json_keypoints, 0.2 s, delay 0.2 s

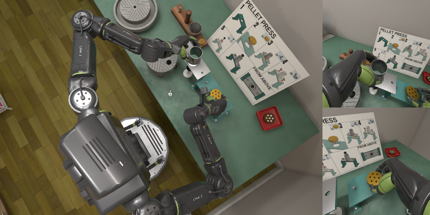R 533 9 129, 41 46 -79, 75 -66 1, 32, tips 15 15 124, 14 78 126, 6 45 63, -10 43 56, -22 42 51. L 516 202 235, 42 -56 -71, -81 -59 -1, 48, tips 15 -16 124, 23 -79 125, 5 -79 125, -11 -43 56, -22 -42 51. Base. Camera 212 -32 1106, 7 12 -99, 86 -52 0
{"right": {"points": [484.4, -45.6, 223.4, 513.9, 26.4, 128.4, 552.7, -7.5, 128.8], "thumb": [14.7, 14.9, 124.3], "index": [13.9, 77.8, 125.5], "middle": [6.2, 45.0, 63.1], "ring": [-9.8, 43.3, 55.7], "little": [-22.1, 42.0, 51.1]}, "left": {"points": [465.3, 269.6, 320.1, 488.6, 181.9, 234.5, 543.3, 222.1, 235.2], "thumb": [14.9, -16.3, 124.4], "index": [23.5, -79.3, 125.5], "middle": [5.5, -79.0, 125.0], "ring": [-10.5, -43.0, 55.6], "little": [-22.1, -41.6, 50.8]}, "base": [0.0, 0.0, 0.000]}

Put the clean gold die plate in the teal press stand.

{"right": {"points": [483.4, -46.0, 221.3, 518.8, 20.9, 126.5, 546.1, -2.9, 126.7], "thumb": [17.0, 37.9, 120.2], "index": [16.9, 55.2, 121.2], "middle": [6.2, 45.1, 63.1], "ring": [-9.8, 43.5, 55.5], "little": [-21.8, 42.0, 51.3]}, "left": {"points": [464.6, 270.0, 321.4, 494.0, 186.6, 236.1, 536.7, 218.0, 236.6], "thumb": [19.5, -50.3, 115.3], "index": [21.8, -61.6, 122.5], "middle": [5.6, -63.0, 120.8], "ring": [-10.7, -43.3, 55.2], "little": [-21.4, -41.2, 51.8]}, "base": [-0.2, 0.1, 0.000]}
